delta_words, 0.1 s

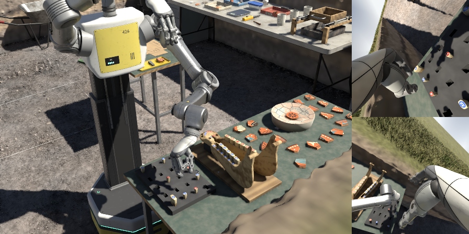R -57 451 1335, 0 100 0, 48 0 -88, 104, tips 9 -10 133, 25 112 135, 7 113 135, -11 113 131. L -6 947 1134, 22 91 -35, 85 1 53, 14, tips 15 -29 134, 16 -73 135, 7 -46 80, -11 -43 71. Base. Camera 1055, -2 52 85, 100 5 0

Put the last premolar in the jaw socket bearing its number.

R right 0 L left 30 down 17 near 36 tipnear 1 ccw 1 open 1t500500500i500501500m500500500r500499500 B500500500
